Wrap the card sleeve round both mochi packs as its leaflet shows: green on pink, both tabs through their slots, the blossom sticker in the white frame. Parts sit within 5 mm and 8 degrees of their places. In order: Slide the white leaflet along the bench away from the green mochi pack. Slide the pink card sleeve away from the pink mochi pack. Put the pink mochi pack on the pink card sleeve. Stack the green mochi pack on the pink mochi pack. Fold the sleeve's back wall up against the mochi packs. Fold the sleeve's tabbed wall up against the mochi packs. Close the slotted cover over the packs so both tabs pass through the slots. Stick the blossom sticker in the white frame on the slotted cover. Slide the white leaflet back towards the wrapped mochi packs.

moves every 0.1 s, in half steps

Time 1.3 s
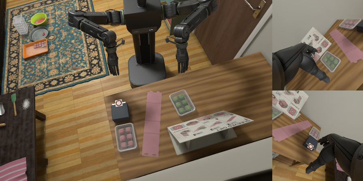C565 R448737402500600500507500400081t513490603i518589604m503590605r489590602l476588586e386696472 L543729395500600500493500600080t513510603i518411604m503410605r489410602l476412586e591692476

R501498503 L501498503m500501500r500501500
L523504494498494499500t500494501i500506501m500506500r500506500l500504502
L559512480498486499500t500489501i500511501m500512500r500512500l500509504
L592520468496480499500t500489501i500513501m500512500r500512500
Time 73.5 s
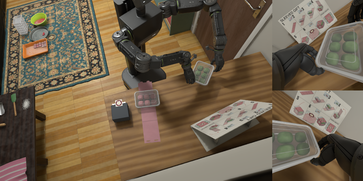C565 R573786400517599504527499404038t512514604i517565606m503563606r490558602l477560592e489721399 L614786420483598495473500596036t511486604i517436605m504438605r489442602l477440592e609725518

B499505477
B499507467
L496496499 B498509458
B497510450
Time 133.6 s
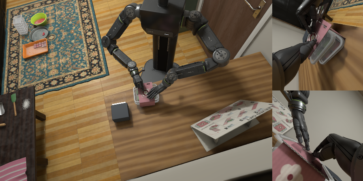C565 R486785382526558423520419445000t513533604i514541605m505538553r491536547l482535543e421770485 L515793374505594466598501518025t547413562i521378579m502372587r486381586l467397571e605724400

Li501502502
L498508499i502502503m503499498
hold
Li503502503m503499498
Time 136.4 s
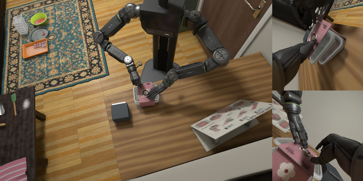C565 R481780389525574437521432429020t512515605i513559605m506536562r492534555l482533550e409753483 L515793374503594466598503518025t547413562i522379581m503372587r486381585l467397571e605724400

R482442594 Li505509508m500504503
R489458570 Li505509508m501502501
Lm501500500r500501500
R502494508 Li505509509m501500500r499498497
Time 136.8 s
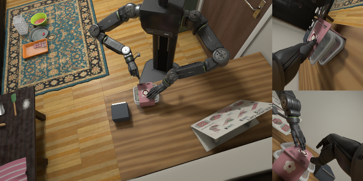C565 R479772402525573437521432429022t512515605i513563605m506536562r492534555l482533550e404747492 L515793374503594466598503518024t547413562i522379581m503372586r486381585l467397571e605724400

R502498501
Lm501500500
L503506502
L503490502r500497496
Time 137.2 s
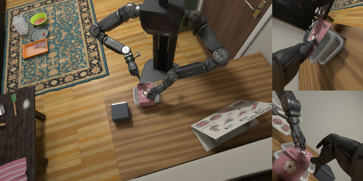C565 R479772402525574437521432429022t512515605i513563605m506536562r492534555l482533550e404747492 L515793374503594466598503518025t547413562i523379581m504371586r485381586l467397571e605724400

L502476504503500495500
L502480516513502502500
L504492529525502512500i502507506
L505502539533502520500i502505504m499500500
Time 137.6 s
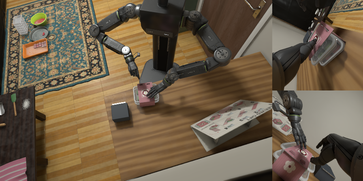C565 R479772402525574437521432429022t512515605i513563605m506536562r492534555l482533550e404747492 L515790377501596473598504518020t547413562i527388589m504372586r485381585l467397571e607722401

L504506541534502521500i500502502e514492507
Re502504504 L503510538533504520500i496494495
L502512533529502517500i495492493
L503518521520502513500
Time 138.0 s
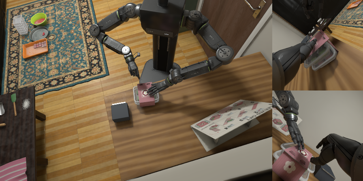C565 R479772402525574437521432429022t512515605i513563605m506536562r492534555l482533550e404747493 L515792384489599493598512518022t547413562i524385587m503372586r485381585l467397571e609721402

L502520511510500507500i498495494
L501524506
L499520504
L501498503i500499499
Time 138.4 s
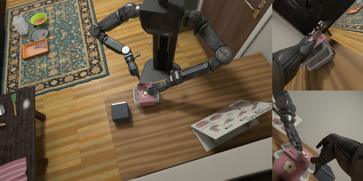C565 R479772402525574437521432429022t512515605i513563605m506536562r492534555l482533550e404747493 L515796385485599497597515519025t547413562i522380581m503370584r485379583l467397571e610723402

L497478501m501501501r500499498
L484476499r500499498
L472484498r500501500
L477502499r500498497
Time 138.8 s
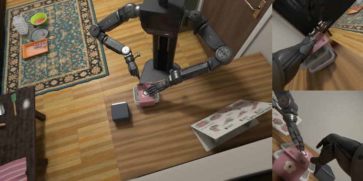C565 R479772402525574437521432429022t512515605i513563605m506536562r492534555l482533550e404747493 L513793385486599497597515519024t547413562i522380581m504371586r485381585l467397571e608721402

L488516499r500501500
L497522501r500496495
L499520502
L501500503
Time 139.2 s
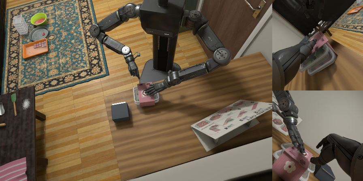C565 R479772402525574437521432429022t512515605i513563605m506536562r492534555l482533550e404747493 L511795384485599497597515518025t547413562i522380581m504370584r486380584l467397571e606724401

L499480502
L484476499r499499497
L472484495r500501500e473484487
L475502498
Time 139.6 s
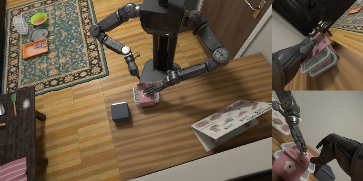C565 R479772402525574437521432429022t512515605i513563605m506536562r492534555l482533550e404747493 L509793384486599497597514519025t547413562i522380581m504371585r485380585l467397571e605722400

L486514500r500498497
L496524502
L501520503
L501500503
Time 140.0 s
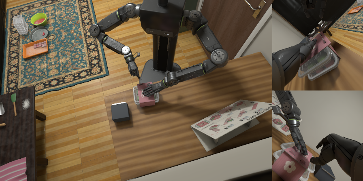C565 R479772402525574437521432429022t512515605i513563605m506536562r492534555l482533550e404747493 L507796384485599497597515519025t547413562i522380581m504370584r486379584l467397571e602724399

L503478502r499499497
L509464504
L526456508r500501500
L556458514
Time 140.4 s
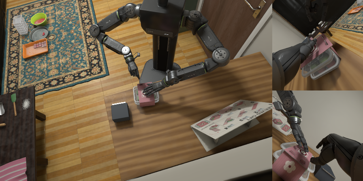C565 R479772402525574437521432429022t512515605i513563605m506536562r492534555l482533550e404747493 L508791384486599497597514519025t547413562i522380581m504371585r485381585l467397571e605720400

L586462519r500501500
L604466522r500496495
L608466522
L608468522
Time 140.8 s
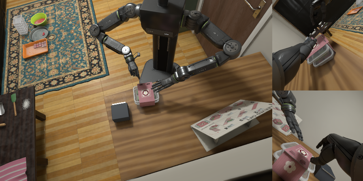C565 R479772402525574437521432429022t512515605i513563605m506536562r492534555l482533550e404747493 L525784387485599497597515519025t547413562i522380581m504371585r486381586l467397571e621716409

L601468522
L570478518
Lr500501501
Lr499498497
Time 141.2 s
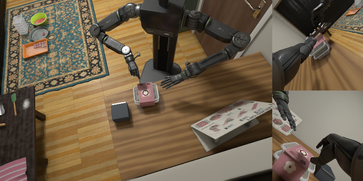C565 R479772402525574437521432429022t512515605i513563605m506536562r492534555l482533550e404747493 L539780390485599497597515519025t547413562i522380581m504371585r486381585l467397571e633716421

L500500500
hold
Lr500496496
Lt509507504i499504505m500502503
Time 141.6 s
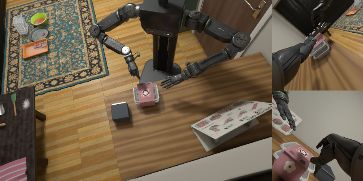C565 R479772402525574437521432429022t512515605i513563605m506536562r492534555l482533550e404747492 L539780390486599497597514519025t547413562i522380581m504371585r485381585l467397571e633716421

Lt519528517i498510510m499511510r501503502l500501502
Lt512553532i497522518m499521515r502511510l502502504
Lt484573538i497523517m499532516r503523516l506508509
Lt451574526m500529510r503520513l508513512
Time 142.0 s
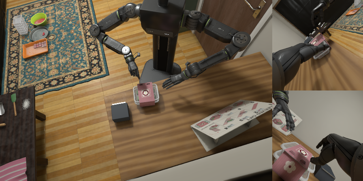C565 R479772402525574437521432429022t512515605i513563605m506536562r492534555l482533550e404747493 L539780390486599497597514519051t561458592i519398598m503392600r487390593l469399575e633716421

Lt453550512i498513506r502514508l507510509
Lt470528499r501511504
Lt489511498l502504503
Lt495505499
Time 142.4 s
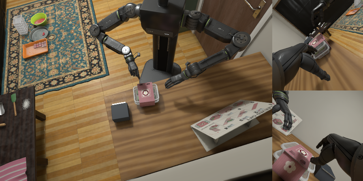C565 R479772402525574437521432429022t512515605i513563605m506536562r492534555l482533550e404747493 L539780390486599497597514519080t515509604i518411604m503410605r489408601l476411585e633716421

hold
L506482499500496500500t499491501i500509501m500506500r500505501l501503502
L518442488500484500500t500486501i500515501m500511500r500511500l501507504
L529404479500472500500t500485501i500516501m500513500r500513500l500509504e529480539
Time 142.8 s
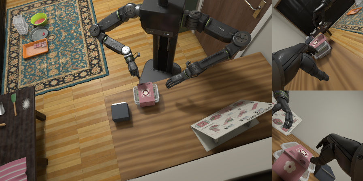C565 R479772402525574437521432429022t512515605i513563605m506536562r492534555l482533550e404747493 L540777389486599497597514522073t513503604i517419605m503416605r489414602l477415587e634715422

L535382473500466500500t500487500i500513500m500513500r500512500l500510504e528480541
L537378470501464498500t500495500i500507500m500512500r500512500l500509503e524482536
L538380468501464498500t500494500i500504500m500505500r500505500l500509502e519486529
L543388464501462498500m500505500r500505500e513488523
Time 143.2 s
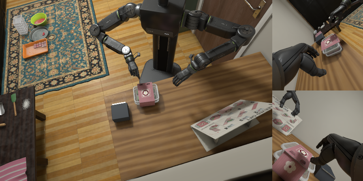C565 R479772402525574437521432429022t512515605i513563605m506536562r492534555l482533550e404747493 L547755383487599495590514542049t513492604i517431605m503430605r489429602l477427592e639712429

L550400459500462500500t500492499i500504500m500500501r500503500e510486521
L558414453500462500500t499500500i500501500m500501500r500501500l500500499e509494516
L566432445500460500500t499500500m500501500r500502500l500500499e507496514
L576452438501460498500m500502500
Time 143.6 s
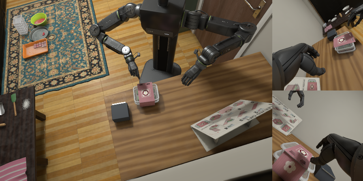C565 R479772402525574437521432429022t512515605i513563605m506536562r492534555l482533550e404747493 L557739375489599492577514562044t512488604i517433605m503431605r489431602l477430591e641711433

L585470427501458498500t500501500
L592484420501458498500
L598494416501458498500l500500501
L600498416501458498500
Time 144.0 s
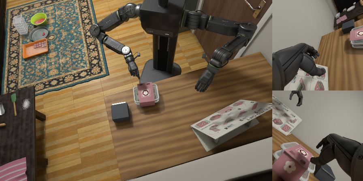C565 R479772402525574437521432429022t512515605i513563605m506536562r492534555l482533550e404747493 L573735360491599491558513580044t512489604i517433605m503432605r489432602l477430591e642711435

L600500416499456497500
L600500416499456497500
L599500415499456497500
L599500415499458497500
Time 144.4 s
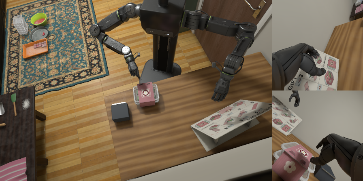C565 R479772402525574437521432429022t512515605i513563605m506536562r492534555l482533550e404747493 L591735345494599490535511593044t512489604i517433605m503432605r489432602l477430592e641711433

L599500415499456497500e480482472
L595500420499456497500e476476467
L589500425499456497500
L580500431498456496500
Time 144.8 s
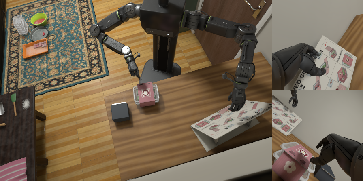C565 R479772402525574437521432429022t512515605i513563605m506536562r492534555l482533550e404747493 L608736330497599490510510599044t512489604i517433605m503432605r489432602l477430592e637707427

L573500438498454496500
L564500444499454497500
L557500451499452497500
L552500455499452497500
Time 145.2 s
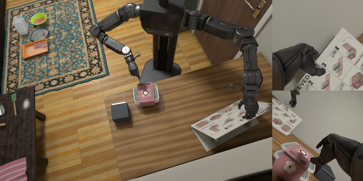C565 R479772402525574437521432429022t512515605i513563605m506536562r492534555l482533550e404747493 L620736319500600490482510598044t512489604i517433605m503432605r489432602l477430592e631704420

L547500459499452497500
L538500465499460497500
L522498478499474497500
L508498491
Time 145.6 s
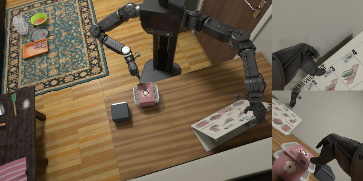C565 R479772402525574437521432429022t512515605i513563605m506536562r492534555l482533550e404747493 L628736313503600491458509590044t512489604i517433605m503432605r489432602l477430592e624703413

hold
L501498503
hold
L499508502499500497500e497498501
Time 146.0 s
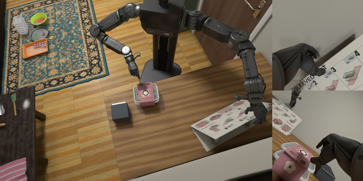C565 R479772402525574437521432429022t512515605i513563605m506536562r492534555l482533550e404747493 L628736312503600491457510590044t512489604i517433605m503432605r489432602l477430592e623703413

L499530502e501506503
L498548503499500497500e503510502
L499552504
L501544503498500499500
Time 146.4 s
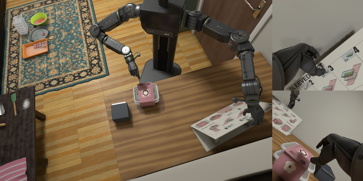C565 R479772402525574437521432429022t512515605i513563605m506536562r492534555l482533550e404747493 L628743312505599491457511590044t512489604i517433605m503432605r489432602l477430592e624704413

L499538502
L499530502
L498518503
hold
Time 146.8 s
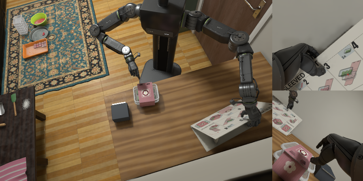C565 R479772402525574437521432429022t512515605i513563605m506536562r492534555l482533550e404747493 L628749312505599490457511590044t512489604i517433605m503432605r489432602l477430592e624706413

hold
Lt500495500i500504500m500505500r500505500l500503500
hold
Li500505500m500505500r500505500l500503500
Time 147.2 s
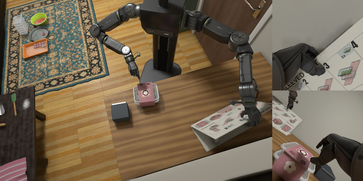C565 R479772402525574437521432429022t512515605i513563605m506536562r492534555l482533550e404747493 L628750312505599490457511590038t512486604i517436605m503436605r489435602l477432592e624706413

Lt500496500i500504500m500505500r500505500l500503500
Lt500496500i500504500m500505500r500505500l500503500
Lt500496500i500504500m500505500r500505500l500503500
Lt500496500i500504500m500505500r500505500l500504500
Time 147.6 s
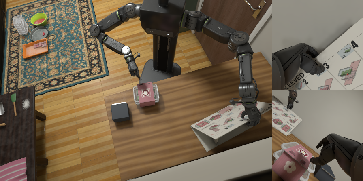C565 R479772402525574437521432429022t512515605i513563605m506536562r492534555l482533550e404747493 L628750312505599490457511590028t512482604i517440605m503442605r489441602l477436592e624706413

Lt500496500i500504500m500505500r500505500l500504500
Lt500496500i500504500m500505500r500505500l500504500
Lt500496500i500504500m500505500r500505500l500504500
Lt500496500i500504500m500505500r500505500l500505500
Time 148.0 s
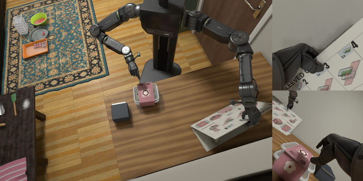C565 R479772402525574437521432429022t512515605i513563605m506536562r492534555l482533550e404747493 L628750312505599490457511590019t513478604i517445605m503448605r489447602l476441592e624706413

Lt500496500i500504500m500505500r500505500l500506500
Lt500496500i500504500m500506500r500505500l500506500
Lt500495500i500504500m500506500r500505500l501506500
Lt500495500i500504500m500506500r500505500l501501499
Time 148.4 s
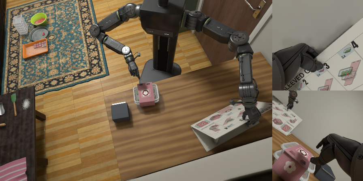C565 R479772402525574437521432429022t512515605i513563605m506536562r492534555l482533550e404747493 L628750312505599490457511590008t513473605i517450605m503454606r489453602l476447592e624706413

Lt500495500i500504500r500505500
Lt500500499i500504500r500501500
Lt500501499i500505500m500501499
Lt500494498i500501499m500503498r501503499l500499500
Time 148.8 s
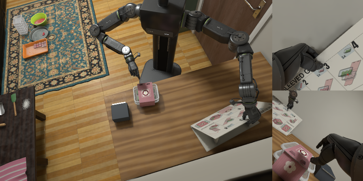C565 R479772402525574437521432429022t512515605i513563605m506536562r492534555l482533550e404747493 L628750312505599490457511590005t513473605i517453606m503457606r489455603l477446591e624706413

Lt501488497i500503498
Lt501483495i500504497m500504498r501503499
Lt501486496r500503498
Li500504499m501505497r500504498
Lm501506497
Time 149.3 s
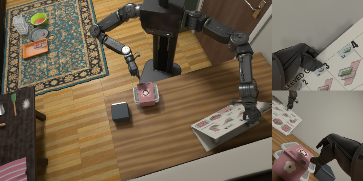C565 R479772402525574437521432429022t512515605i513563605m506536562r492534555l482533550e404747493 L628750312505599490457511590002t513470604i518454604m503457606r489455603l477445591e624706413

Lr501504498
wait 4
L498494503
hold
hold
hold
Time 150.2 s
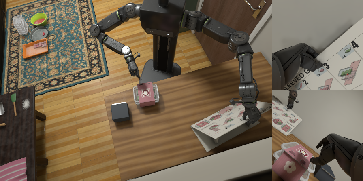C565 R479772402525574437521432429022t512515605i513563605m506536562r492534555l482533550e404747493 L628749312505599490457511590002t512470604i518454605m504457606r489455603l477445591e624706413

L473498497498504499500
L451500491498506499500
L432500486501508498500
L429500484501508498500
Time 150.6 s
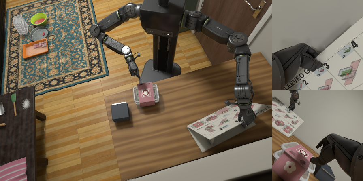C565 R479772402525574437521432429022t512515605i513563605m506536562r492534555l482533550e404747493 L620750310505599491461511591002t512470604i518454605m504457606r489455602l477445591e622706411

L429498484500508500500
L429498484498508499500
L429498484498508499500
L429498484498508499500
